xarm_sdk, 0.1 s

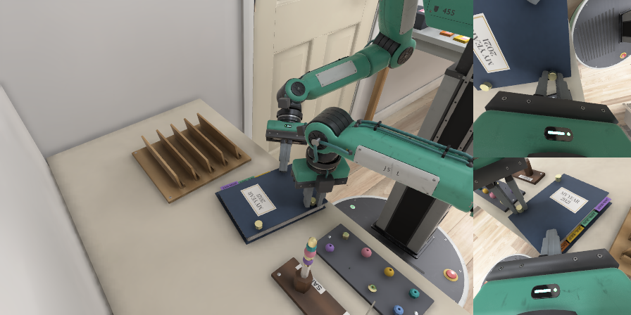R 386 -231 40, 65 52 -56, 62 -78 0, 0. L 416 -108 41, 0 -1 -100, -83 55 0, 17. Base. Camera 851 151 617, -46 -58 -67, -77 64 -2
right.set_servo_cartesian([386.4, -231.4, 40.1, -179.8, -55.8, 38.4])
right.set_gripper_position(0)
left.set_servo_cartesian([415.8, -107.8, 40.6, -179.8, -0.3, -123.6])
left.set_gripper_position(133)
base.move(0.0, 0.0, 0.0)

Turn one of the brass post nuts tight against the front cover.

right.set_servo_cartesian([385.8, -231.3, 36.3, -179.5, -55.2, 38.2])
left.set_servo_cartesian([415.4, -108.0, 40.7, -179.9, -0.3, -151.0])
left.set_gripper_position(96)
base.move(-0.1, 0.1, 0.0)
